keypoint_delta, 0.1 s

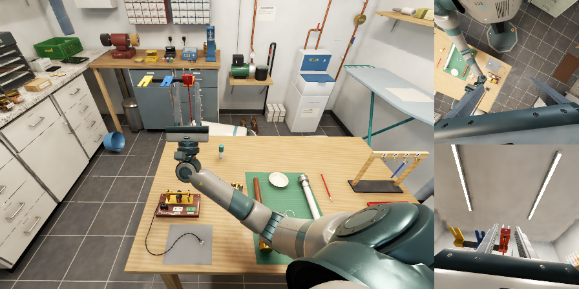R -89 247 561, 1 -87 50, 100 0 -1, 46. L -234 38 225, 0 100 0, -82 0 -57, 128. Camera 750, 0 65 76, 100 0 0

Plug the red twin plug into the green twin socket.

R500496519499500498499500499 L500500500
